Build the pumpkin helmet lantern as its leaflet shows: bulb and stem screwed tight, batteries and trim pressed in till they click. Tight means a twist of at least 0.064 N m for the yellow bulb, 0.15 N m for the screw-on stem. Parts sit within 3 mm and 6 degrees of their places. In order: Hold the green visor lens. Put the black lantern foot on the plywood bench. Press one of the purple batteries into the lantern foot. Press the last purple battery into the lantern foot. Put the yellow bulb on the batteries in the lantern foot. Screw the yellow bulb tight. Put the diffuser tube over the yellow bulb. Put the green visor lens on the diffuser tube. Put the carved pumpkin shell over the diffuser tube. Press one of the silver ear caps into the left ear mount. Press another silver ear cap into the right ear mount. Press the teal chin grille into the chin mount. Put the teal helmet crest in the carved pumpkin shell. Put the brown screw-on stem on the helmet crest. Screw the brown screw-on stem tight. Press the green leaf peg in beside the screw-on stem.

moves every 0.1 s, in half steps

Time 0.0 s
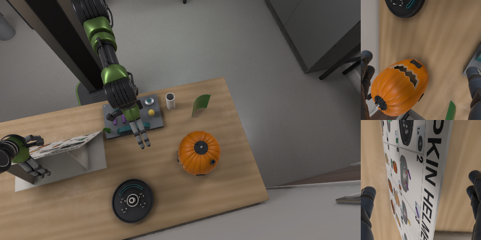C570 R368683281500600500540500408126t500425646i512574647m488574647e335597336 L459683305519588456465548581126t500575645i512426647m488426647e420626395

R496496507 L499498502t500499500i500501500m500501500
R503480495497494495500 L496494501499510498500t500491500i500509500m500509500
R515456478493482489500 L493486498498524494500t500488500i500512500m500512500
R526430458489472482500 L490478494497538490500t500489500i500511500m500511500
R534414448486464479500 L486476493497546488500t500489500i500511500m500511500
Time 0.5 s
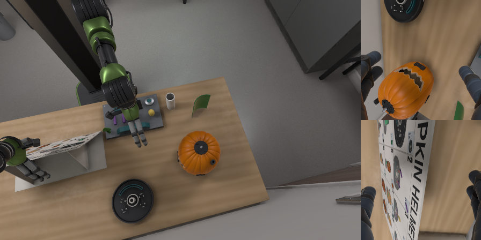C570 R371678276506600497547495412126t500425646i512574647m488574647e335595335 L458681304516587453477549584108t500563646i512438647m488438647e420626395

R537404443484460477500 L484474496499550488500t500489500i500511500m500511500
R535402445484456477500 L485474498501552487500t500489500i500511500m500511500
R534400450482454480500 L484472502502552485500t500489500i500511500m500511500
R532402455483454482500 L485474504502552485500t500489500i500511500m500511500
R529402459483454484500 L483474506505552486500t500489500i500511500m500511500
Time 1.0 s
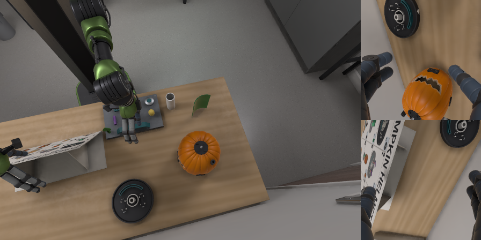C570 R379660265521597491568479430126t500425646i512574647m488574647e336591333 L455677303507586450510549586075t500547646i512454647m488454647e418627396

R524404465484452486500 L484476510507552486500t500489500i500510500m500510500
R521408470485452489500 L485476512509552487500t500492499
R518412473487450491500 L486476516509552485500t500498500i500503500m500503500
R515416478488450493500 L487476520511552487500t500492499i500506499m500506499
R510422481488450495500 L485476522511550487500t500499500i500501500m500501500
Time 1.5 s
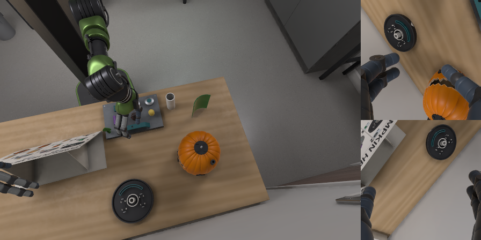C570 R383643258531595491585468457126t500425646i512574647m488574647e338585332 L452673305498589454543542580055t500536645i512464646m488464646e416629397

R507426486489450499500 L488476526513550486500i500501500m500501500
R504434491490450501500 L489476528515550486500t500503500
R499440496490448503500 L490476532517550485500
R496448499491448506500 L490476534519548485500
R491458504494448508500 L493474537521548484500
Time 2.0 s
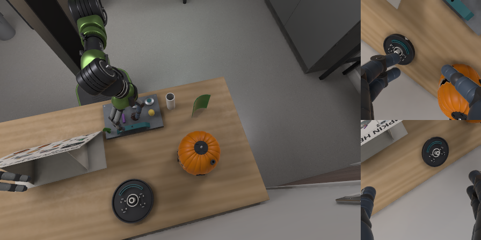C570 R384632256532595496594467490126t500425646i512574647m488574647e339582331 L450668311493593465570530565057t500538645i512463647m488463647e414630399

R486466508497450511500 L496474540521546484500
R480476511497450513500 L498472542523546486500
R477486514500452516500 L499472544525546485500
R472496520501452518500 L500470548527544485500
R469506523503452520500 L500468549527544485500
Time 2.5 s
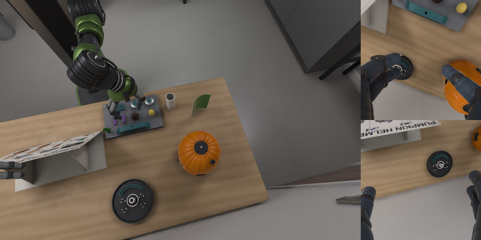C570 R381628258523597505595476521126t500425646i512574647m488574647e340583332 L450663319494598482589513544057t500538645i512463647m488463647e412632400

R464516528506454523500 L501468553529542486500
R459528531507456525500 L504466555531542486500
R464526528507464521500 L504470547526534489500
L504480530516522492500
R487508512502488508500
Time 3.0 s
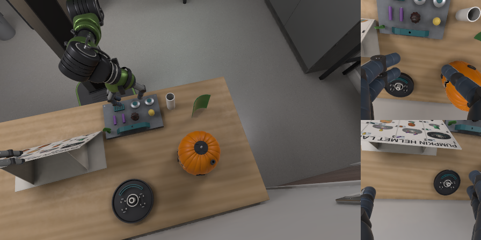C570 R374632262509599513589487543126t500425646i512574647m488574647e340590335 L451658327499600499597501524057t500538645i512463647m488463647e411633402

hold
L499498504
hold
hold
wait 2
R498496507 L497496505
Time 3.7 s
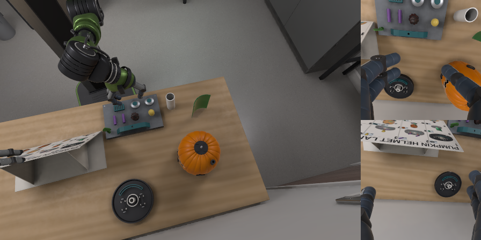C570 R374633262507599513589488544126t500425646i512574647m488574647e340591336 L451658328500600500597500523057t500538645i512463647m488463647e410633402

R496496507
hold
L497498503
hold
hold
L481522513502514501500t500493500i500508500m500508500
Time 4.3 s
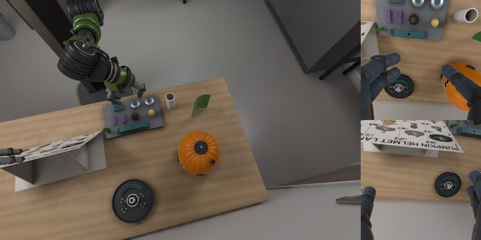C570 R374633263507599513589488544126t500425646i512574647m488574647e340592336 L451658328500600500597500523057t500538645i512463647m488463647e410633402

L463544526503530503500t500488500i500512500m500512500
L448562540503542503500t500488500i500512500m500512500
L443564550501548504500t500488500i500512500m500512500
L440564555501550502500t500497499i500503499m500503499
L439562559501550502500t500488496i500510497m500510497
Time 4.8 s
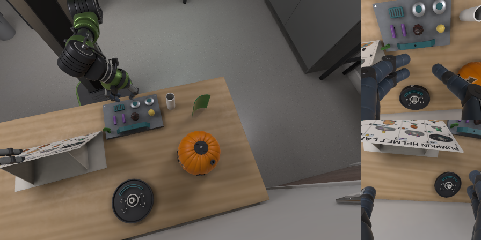C570 R374633263507599513589488544126t500425646i512574647m488574647e340592336 L443668335498600502600502499029t500524645i512478647m488478647e405640413

L437562560501550502500t500498500i500501500m500501500
L437562560499550502500t500490497i500509498m500509498
L437562558501550504500t500502502i500500501m500500501
L436562556501552504500t500495499i500504499m500504499
L438562555501552504500t500488496i500510497m500510497
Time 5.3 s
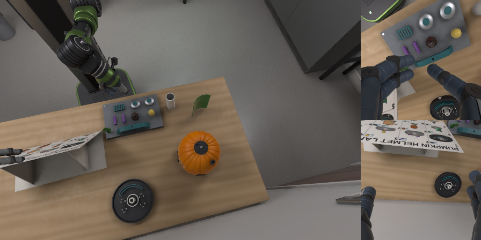C570 R374633263507599513589488544126t500425646i512574647m488574647e340592336 L431680345497600503594503467017t500518644i512483645m488483645e399647431

L436564556501550504500t500502501i500498501m500498501
L437564558501550504500
L437562560499550504500t500510504
L439558561499548502500
L445548560499544502500
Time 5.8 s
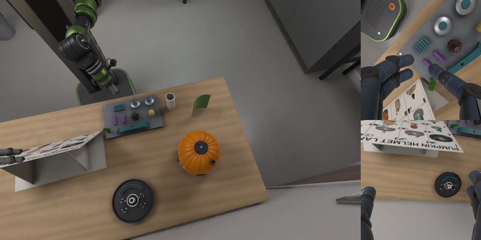C570 R374633263507599513589488544126t500425646i512574647m488574647e340591336 L419692356497600504578505438021t500520645i512482646m488482646e396650449

L460532546498532501500
L476516527
L488506511
hold
hold
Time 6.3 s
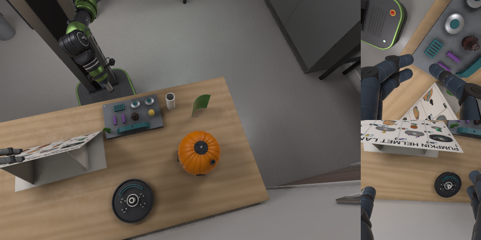C570 R374633263507599513589488544126t500425646i512574647m488574647e340591336 L414696361497600504569505428022t500520646i512481646m488481646e395650457

hold
hold
B501504499
B503511498
R501498504 B506520496
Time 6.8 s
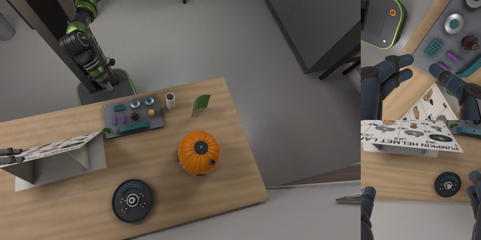C570 R374633263508599513589487544126t500425646i512574647m488574647e341591336 L415696361497600504569505427022t500520646i512481646m488481646e396650457

B508528494
B511535493
B513542491
L503500503 B515549490
B516555488
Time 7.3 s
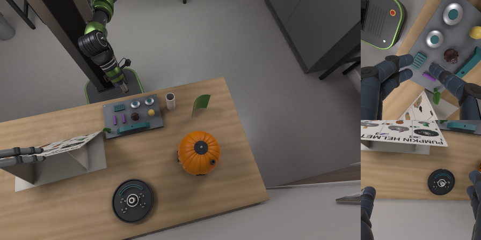C570 R389633264508599513590488541126t500425646i512574647m488574647e358591338 L433696361497600504567505426022t500520646i512481646m488481646e416650457

B518560488
B519563487
B520566487
B521568486
B522570485
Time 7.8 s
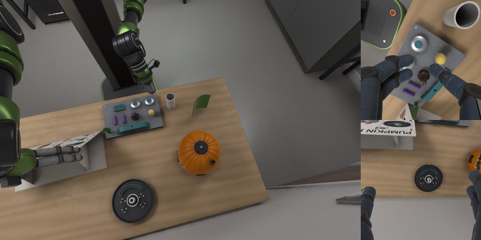C570 R415633265508599512592488537126t500425646i512574647m488574647e387591340 L462696360497600504563505423022t500520646i512481646m488481646e450650457

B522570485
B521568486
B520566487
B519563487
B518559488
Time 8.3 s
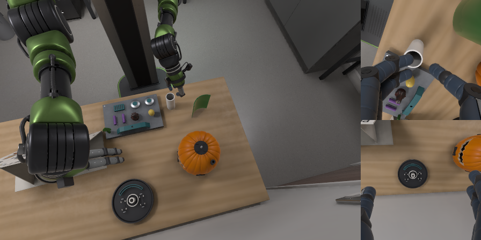C570 R442633265509599512594488532126t500425646i512574647m488574647e417591342 L494696357497600504559505420022t500520646i512481646m488481646e487650455

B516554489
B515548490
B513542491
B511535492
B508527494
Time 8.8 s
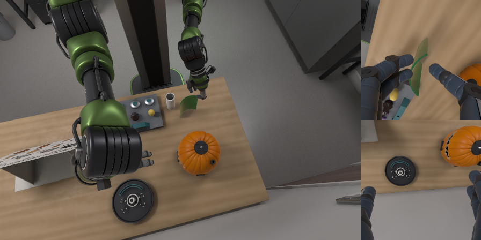C570 R460633264509599511595488529126t500425646i512574647m488574647e438591341 L516696354497600505556505418022t500520646i512481646m488481646e511650452

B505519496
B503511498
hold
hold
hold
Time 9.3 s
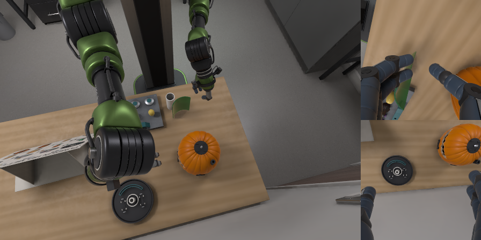C570 R464633264509599511595488528126t500425646i512574647m488574647e443592341 L520696354498600505556505417022t500520646i512481646m488481646e517650452

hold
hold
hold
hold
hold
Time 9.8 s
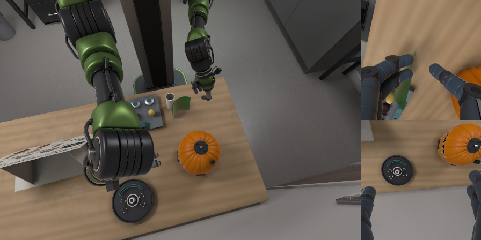C570 R464633264509599511595488528126t500425646i512574647m488574647e443591341 L520696354498600505556505417022t500520646i512481646m488481646e517650452

hold
hold
R473530509496494501500 L461494500500504500500
R448562516492486502500 L424490495500506500500
R421588531489478505500 L386484492500510500500
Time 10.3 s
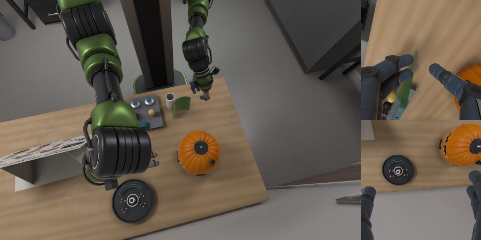C570 R461636264509599510595489530126t500425646i512574647m488574647e441596343 L516696353498600505555505416022t500520646i512481646m488481646e517650451

R403596548487474505500 L372482492500512500500
R393588567489478507500 L383494495499510502500
R392580584493484506500 L407508499499510502500
R394574592495490505500 L443514502
R395572596 L470510504
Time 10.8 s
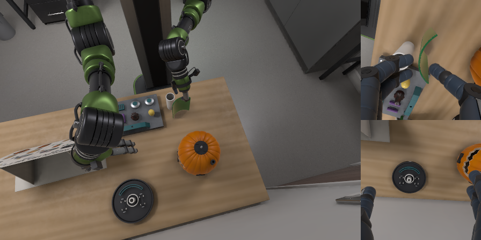C570 R442653275505600505590494543126t500425646i512574647m488574647e430622359 L496695352498600504549505413022t500520646i512481646m488481646e516650447

R396574593497494503500
R396572591495492505500
R404562585493490506500
R418548575494490508500
R444530554495492505500
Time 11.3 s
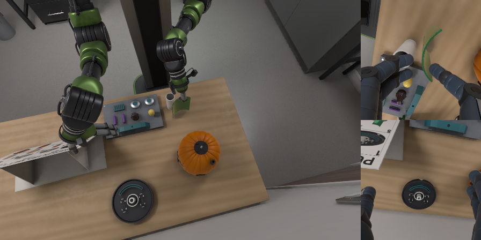C570 R423665291502600501588498548126t500425646i512574647m488574647e419639378 L495696352497600504548505413022t500520646i512481646m488481646e516650446

hold
hold
R498502507
hold
hold
